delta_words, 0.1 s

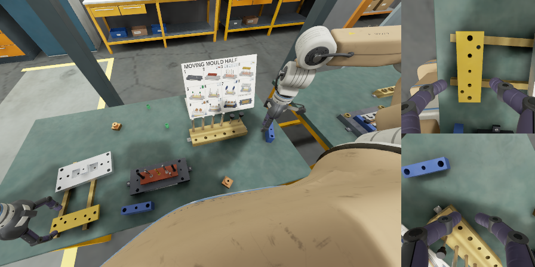R 270 461 349, 0 100 0, -43 0 -90, 18, tips 0 -18 146, 0 17 147. L -482 534 13, 1 100 -1, -35 1 94, 59, tips 0 38 146, 0 -38 146. Base. Head -24 56. Camera 633, 0 83 56, 100 0 0

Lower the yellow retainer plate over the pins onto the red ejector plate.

R right 0 close 1t500500500i500500500 L right 4 down 28 away 4 cw 1 close 1t500501500i500500500 B500500500
